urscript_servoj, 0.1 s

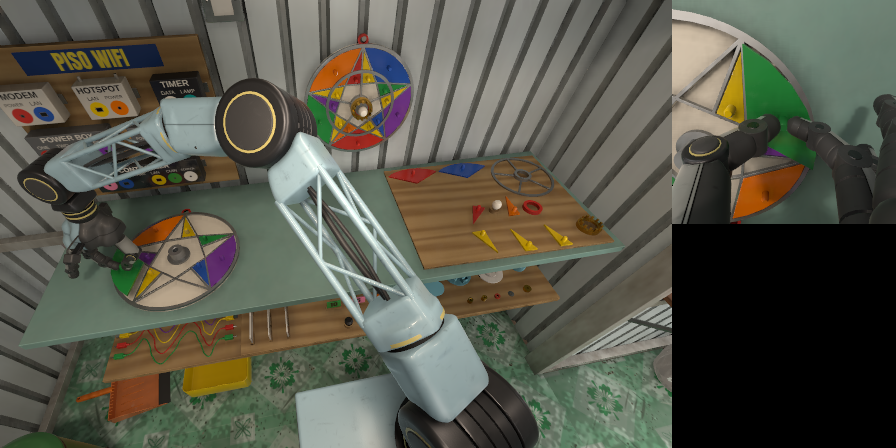R joints -24 56 49 74 -39 65 -6, 569 646 59, -3 7 -100, 18 98 6, 6, tips 0 -16 175, 30 98 175, 0 13 178, -30 94 176. Torso joints 335. Base. Camera 17 189 724, 65 -13 -75, -19 -98 0
servoj([-0.4266, 0.9721, 0.8506, 1.2857, -0.6780, 1.1375, -0.1031])
rq_move(246)
set_thumb([0.000, -0.016, 0.175])
set_index([0.030, 0.098, 0.175])
set_middle([0.000, 0.013, 0.178])
set_ring([-0.030, 0.094, 0.176])
set_torso([0.335])
set_base([0.000, 0.000, 0.0000])

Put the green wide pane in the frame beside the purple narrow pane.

servoj([-0.4117, 0.9720, 0.8582, 1.3148, -0.6895, 1.1026, -0.0843])
rq_move(255)
set_thumb([0.000, -0.001, 0.169])
set_index([0.030, 0.098, 0.176])
set_middle([0.000, -0.010, 0.168])
